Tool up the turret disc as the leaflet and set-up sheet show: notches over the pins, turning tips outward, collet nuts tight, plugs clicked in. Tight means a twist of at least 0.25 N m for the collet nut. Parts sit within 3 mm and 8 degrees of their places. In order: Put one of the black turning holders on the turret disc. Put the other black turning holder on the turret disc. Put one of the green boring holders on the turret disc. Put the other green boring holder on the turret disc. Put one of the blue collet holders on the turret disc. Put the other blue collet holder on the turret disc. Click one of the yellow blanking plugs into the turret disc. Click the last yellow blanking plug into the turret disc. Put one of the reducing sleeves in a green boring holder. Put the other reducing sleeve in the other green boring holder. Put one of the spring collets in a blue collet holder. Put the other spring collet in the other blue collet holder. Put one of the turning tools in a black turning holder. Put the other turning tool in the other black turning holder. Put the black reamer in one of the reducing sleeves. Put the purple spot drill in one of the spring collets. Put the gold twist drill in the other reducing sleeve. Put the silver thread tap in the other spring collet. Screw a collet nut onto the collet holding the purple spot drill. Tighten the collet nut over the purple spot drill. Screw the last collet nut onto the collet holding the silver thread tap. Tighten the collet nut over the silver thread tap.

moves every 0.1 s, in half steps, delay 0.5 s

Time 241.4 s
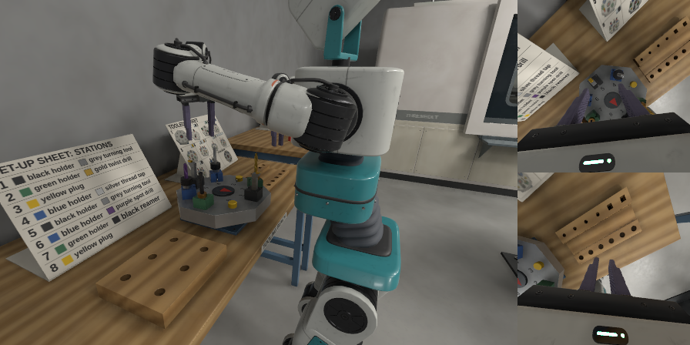C520 R524571532500600500588500547024e598513547 L448551472497599514583495556070e456496387

L438506406496498500500
L442504413
L464504445
L489502481
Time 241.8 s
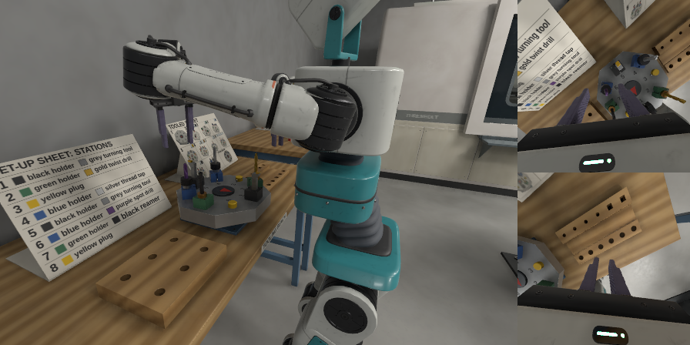C520 R524571532500600500588500547024e598513547 L435552451497599511582496557070e452498369

L500500500
hold
hold
hold
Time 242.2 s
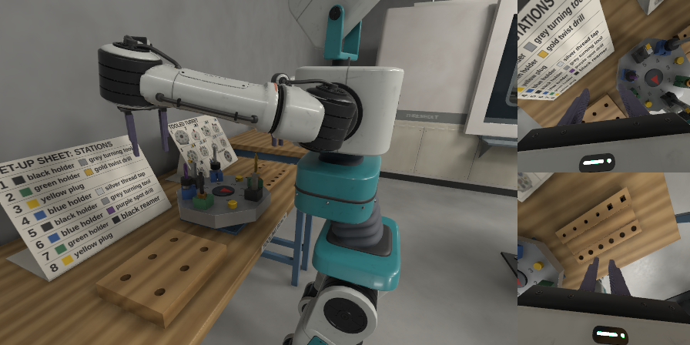C520 R524571532500600500588500547024e598513547 L422553431497599510581497558070e452500356

hold
hold
hold
hold
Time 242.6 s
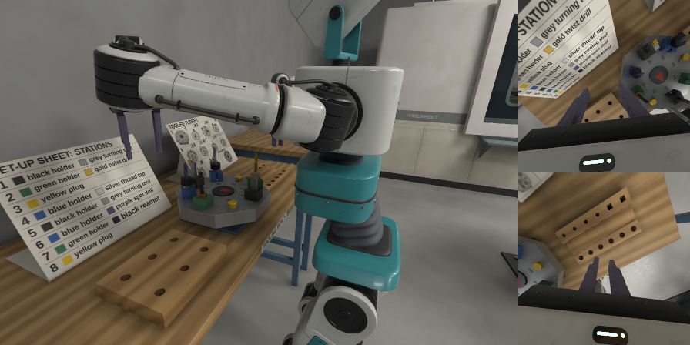C520 R525571532500600500588500547024e598513547 L422553431497600509581497558070e452500356

hold
hold
hold
hold
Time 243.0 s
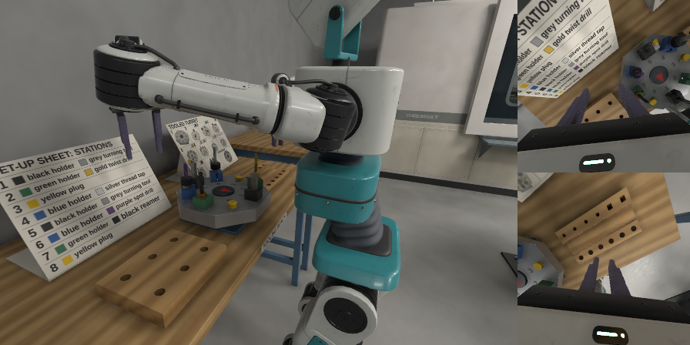C520 R525571532500600500588500547024e598513547 L422553431497600509581497558070e452500356

hold
hold
hold
hold
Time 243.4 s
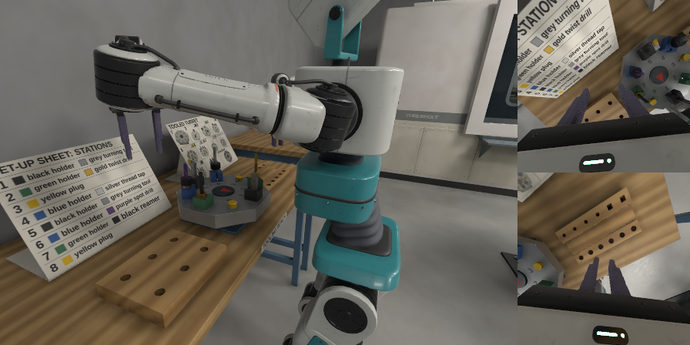C520 R524571532500600500588500547024e598513547 L422553431497600509581497558070e452500356

done
